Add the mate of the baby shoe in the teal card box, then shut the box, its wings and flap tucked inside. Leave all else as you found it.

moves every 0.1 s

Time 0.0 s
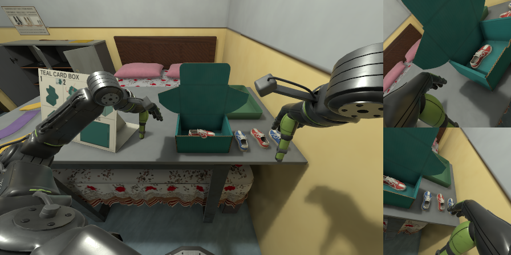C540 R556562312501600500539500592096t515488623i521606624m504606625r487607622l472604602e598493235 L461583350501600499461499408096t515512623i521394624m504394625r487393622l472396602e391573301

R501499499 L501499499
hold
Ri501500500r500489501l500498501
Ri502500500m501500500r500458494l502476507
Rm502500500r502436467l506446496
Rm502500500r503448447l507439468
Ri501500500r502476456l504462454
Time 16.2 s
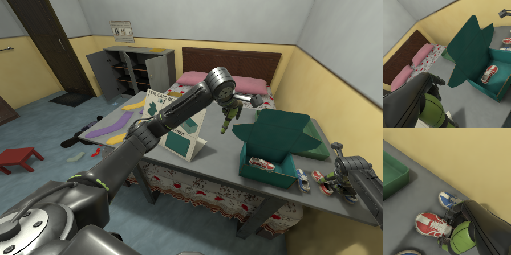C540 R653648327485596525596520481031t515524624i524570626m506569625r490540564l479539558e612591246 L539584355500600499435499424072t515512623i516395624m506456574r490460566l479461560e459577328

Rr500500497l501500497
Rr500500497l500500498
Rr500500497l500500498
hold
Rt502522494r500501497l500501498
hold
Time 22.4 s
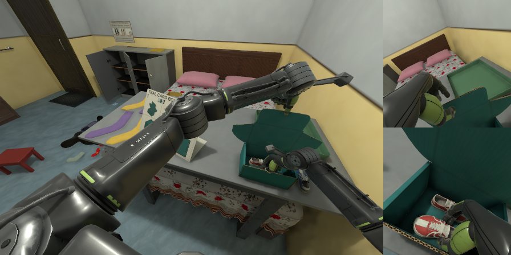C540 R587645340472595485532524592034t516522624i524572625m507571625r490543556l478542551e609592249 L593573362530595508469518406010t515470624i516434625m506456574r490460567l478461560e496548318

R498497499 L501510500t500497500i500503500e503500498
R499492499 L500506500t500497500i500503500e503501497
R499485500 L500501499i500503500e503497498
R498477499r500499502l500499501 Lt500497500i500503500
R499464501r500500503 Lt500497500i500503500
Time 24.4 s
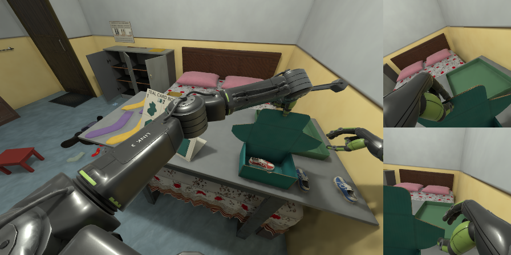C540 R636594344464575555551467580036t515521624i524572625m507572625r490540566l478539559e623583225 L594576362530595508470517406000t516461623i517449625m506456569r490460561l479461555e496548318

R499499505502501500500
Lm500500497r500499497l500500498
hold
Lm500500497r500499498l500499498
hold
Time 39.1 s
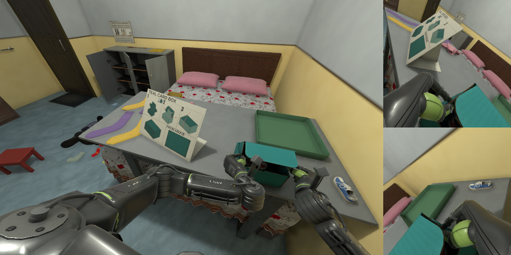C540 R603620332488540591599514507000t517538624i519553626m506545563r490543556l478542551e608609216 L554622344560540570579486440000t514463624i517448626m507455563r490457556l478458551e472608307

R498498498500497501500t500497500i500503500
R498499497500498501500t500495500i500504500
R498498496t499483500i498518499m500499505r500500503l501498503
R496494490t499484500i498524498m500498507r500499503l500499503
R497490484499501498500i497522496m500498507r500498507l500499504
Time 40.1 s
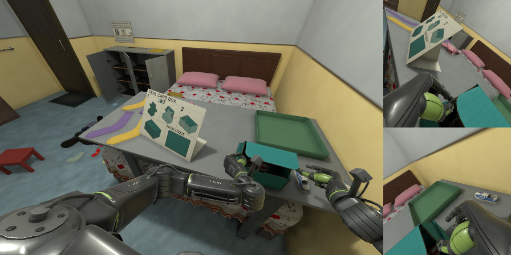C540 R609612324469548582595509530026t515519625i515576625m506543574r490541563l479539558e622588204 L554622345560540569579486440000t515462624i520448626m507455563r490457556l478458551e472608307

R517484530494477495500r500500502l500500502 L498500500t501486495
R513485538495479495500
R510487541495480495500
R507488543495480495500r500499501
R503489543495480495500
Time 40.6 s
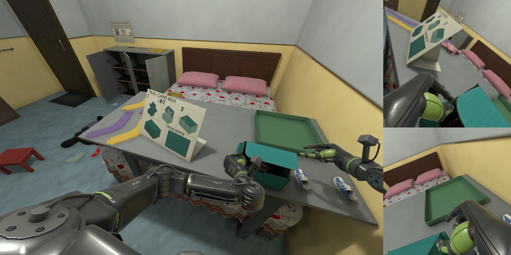C540 R616606341444559557575507566025t515519625i515575626m506543574r490541565l479539560e626577223 L554622345560540569579486440000t516462624i520448626m507455563r490457556l478458551e471608307

R496491542494479494500
R481497535494478494500 Lt502486495
R468502527494478495500
R461506520495480495500
R459507516495481495500
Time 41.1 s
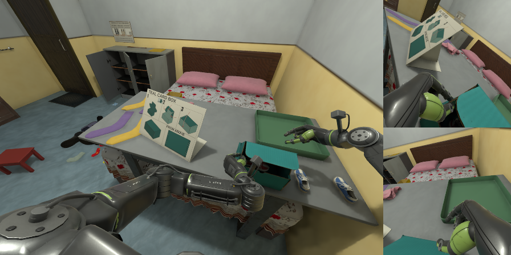C540 R604605359432570521539511591025t515519625i515575626m506543574r490540566l479539560e616576251 L554622344560540569579486440000t516462624i520448626m507455563r490457556l478458551e471608307

R459508515495481495500
R462509513495482495500
R471510505496487497500
R482509497497493499500 Lt503485495
R492506495
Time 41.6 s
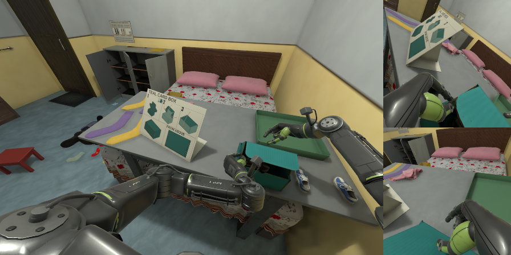C540 R588611363434575496514517598025t515519625i515575626m506543574r490540566l479539560e605575265 L554622344560540569579486440000t516462624i520448626m507455563r490457556l478458551e472608306

hold
hold
hold
R500498496500502500500 L499499499500501500500t502490497i499512496
R500498493500504500500 L499499499500502499500t500497499i499503499e496505497
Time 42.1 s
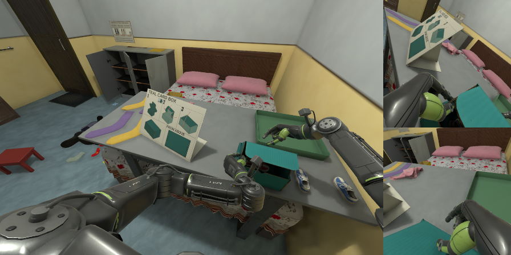C540 R587612362433575496514517598025t515519625i515575626m506543574r490540566l479539560e606575264 L554622344560540569579486440000t516462624i520448626m507455563r490457556l478458551e472608307

R500499491500505500500e511500488 L498499498499503499500t500501500i500499500e494508495
R500499492500504500500 L498499498499503499500t500503500i501497500e494507495
R500498495500503500500 L498498498500502499500t500505500i501494500m500500501e496506495
R498499498500501500500 L497497496t499519500i499482499m500501505r500500503l500501501e498506494
L495493490501499500500t499529500i497467497m500501506r500502506l501502505e501508490
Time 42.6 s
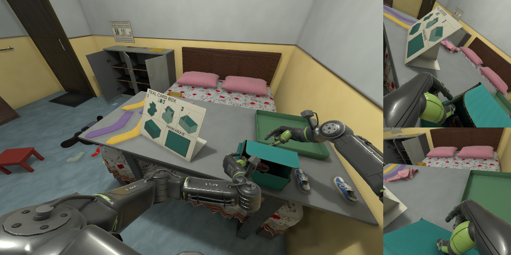C540 R588611359433575501521518596024t515520625i515575626m506543574r490540566l479539560e610575259 L554622343563540566576485437003t516466624i520443626m507455563r490457556l478458551e469612304

L493490483501498502500t499521500i496474499m500500506r500502504l501503505e502511486
L488484478502503507500i497486500m500500506r500502506l501501506e496511488
L483478478503510513500i498498501m500501505r500501505l500501504e486505498
L481476481504515516500t500501500i499501500l500500503e480496511
L482476484504518518500m500500502l500500502e479489520
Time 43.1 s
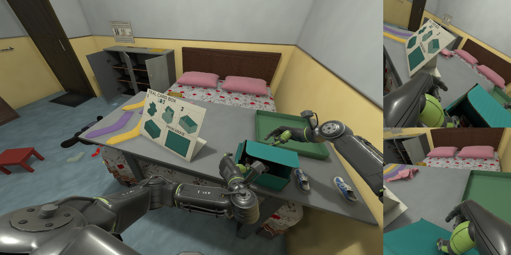C540 R588612359433575501520518596024t515520625i515575626m506543574r490540566l479539560e610575259 L547613333564548560569500427040t515490624i515415626m507457573r490460565l479461558e464615302

Rt499498500 L485476485504519519500i500501500e482485522
L489477486504519519500e487482521
L496478486504519518500e494481520
L503480486504519518500e502480518
L512481486504519519500e510478517
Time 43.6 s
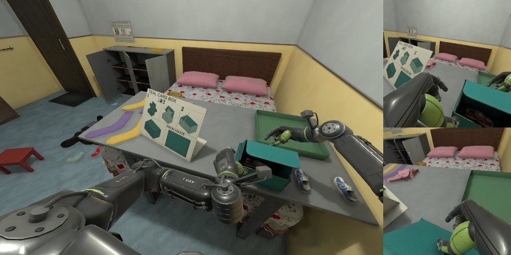C540 R588611359433575500520518596024t515520624i515575626m506543574r490540566l479539560e611575259 L543603325563565543538523410040t515491624i515416626m507456574r490459566l479461559e459606313

L519482487503519519500e517476516
Rt499497500 L524483488503519519500
L527484489503519518500
L532488491503519518500
L536494495503518517500
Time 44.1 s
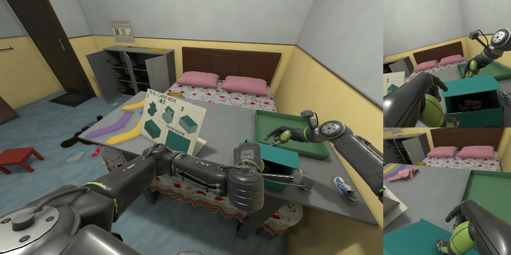C540 R588612359433575500520518596025t515519624i515575626m506543574r490540566l479539560e610575259 L557595317546585526488535407040t515491624i515416626m507456574r490459566l479461559e471593319

L537502502503515513500e521480504
L534508507502511509500
L520507506501506505500
hold
hold
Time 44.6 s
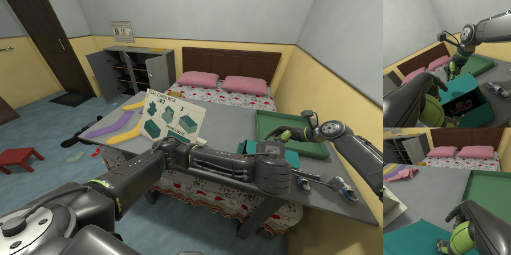C540 R588611359433575500520518596026t515519624i515575626m506543574r490540566l479539560e610575259 L571597319536591522466534412040t515491624i515416626m507456574r490459566l479461559e479586320

hold
Rt499499500
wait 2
R499500499 L499500500
Rt499500500
hold
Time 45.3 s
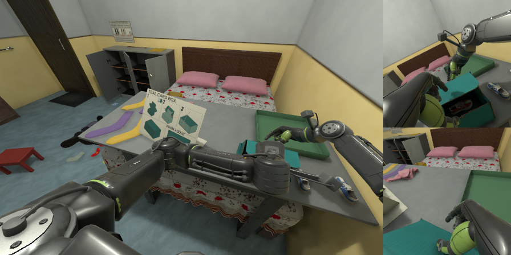C540 R588612359433575501520518596025t515519624i515575626m506543574r490540566l479539560e610575259 L571597319536591522467534412040t515491624i515416626m507456574r490459566l479461559e479586320

hold
R498499499499499500500 L501505499502500499500
L502512499504500498500
L502519499507500497500
L500523500510500497500
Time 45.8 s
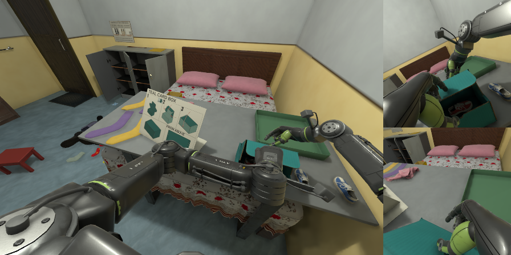C540 R588612359433574499520519596024t515520624i515575626m506543574r490540566l479539560e610575260 L572604319539587529468542415040t515491624i515416626m507456574r490459566l479461559e478589318

L500524502510500496500e493509497
L501522506510500496500
L501519508511500496500
R498500499t500498500 L501517509510500496500
L502514510509500496500
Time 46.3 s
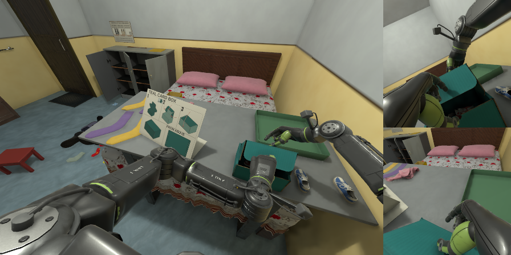C540 R588612359433574499520519596024t514520624i515575626m506543574r490540566l479539560e610575260 L574614323544578544472559424040t515491624i516416626m507456574r490459566l479461559e474595317

L502511510509500497500
L501509508507500497500i499499500
R498499498 L501507506506500498500
L500504504i499498500
hold
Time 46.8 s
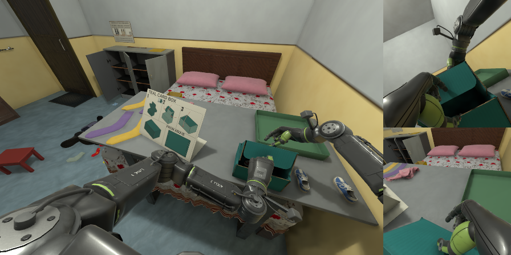C540 R588612359433574499520519596024t515520624i515575626m506543574r490540566l479539560e610576259 L575618327548569554474570433040t515491624i515416626m507456574r490459566l479461559e474597316

hold
Rt500496501
R498500499 L498500500500500499500i499499499
R498502495501502499500 L497506500501500499500e500501500
R496504491502503499500 L496513499503500499500e499503498
R495506490503503499500t500496500 L497516497503500499500e499506496
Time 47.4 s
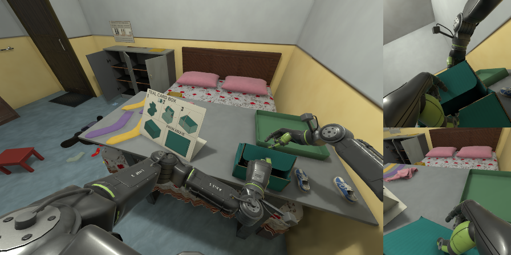C540 R588613357434575502522517596023t516521624i515575626m506543574r490540566l479539560e612577256 L574621327549567555475572435039t515491624i515417625m507456574r490459566l479461559e473598315

R495506491504503499500t499494500 L497517497502500499500i499497500
R495506492503502499500 L497516497502500499500i500497501
R496505493502502499500 L498513498503500498500
R496506493502503499500t499493501 L498509497
R496505493503503499500 L497505496
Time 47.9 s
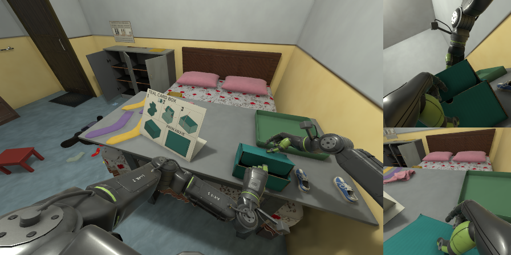C540 R587616354436576511528511595023t516521624i515575626m506543574r490540566l479539560e616579250 L574629325551563558476575439039t515491624i515417626m507456574r490459566l479461559e473602312

R497506493504503498500 L497501494500500500500i500497500
R496507493504503498500t498492501 L496499492i500496500
R496508493505504498500 L495496488
R496508493505504498500t496492501 L493492485i500495500e501500500
R497508493505504498500t496493500 L488483481e498497503
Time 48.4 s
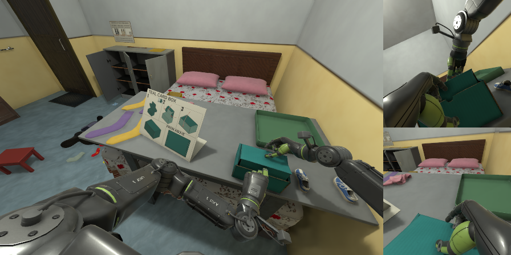C540 R586619352439577522535501594028t516516625i515575626m506543574r490540566l479539560e618582243 L571627319551563558476575439041t515491624i515413626m507456574r490459566l479461559e472603311

R497507494505504498500 L482474479i500501500e495496505
R497508495505504497500 L475466481i500503500e490494508
R497507496505504498500t496498500 L473464486e488493510
L481476493
R498501498t497499500 L493491498
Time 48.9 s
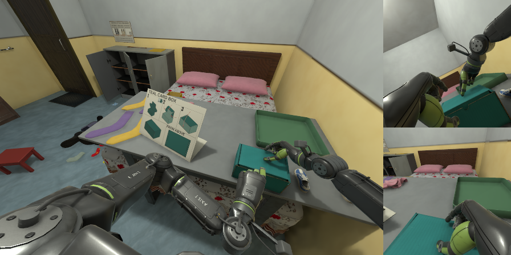C540 R586622351443576531541494591027t514517625i515575626m506543574r490540566l479539560e619584239 L560613312551564558476575439040t515491624i515416626m507456574r490460566l479461559e468601315

Rt498499500
Rt498500500
R499501499501501499500
R499502498502502498500
R499502497504503498500t499501500e501502494
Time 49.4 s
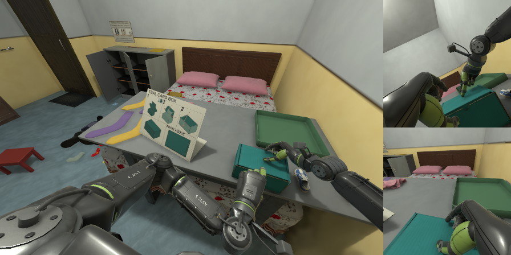C540 R586622350444576532542492590027t514517625i515575626m506543574r490540566l479539560e619585238 L561613312551564558476575439040t515491624i515416626m507456574r490460566l479461559e468601315

R499503497t499501499
R498504498
R498504500t498501499
R499503500
R499503500
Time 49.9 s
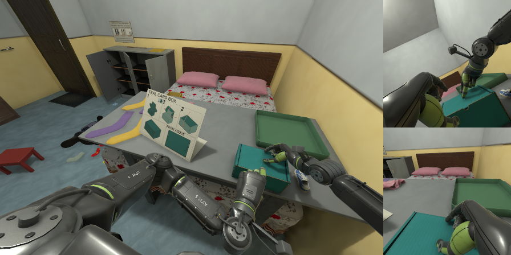C540 R586624350445576535544490589026t515518624i515575626m506543574r490540566l479539560e619586237 L561613312551564558476575439040t515491624i515416626m507456574r490459566l479461559e468601315

R499503500
R499499500t497502500
hold
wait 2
Rt498502501
hold
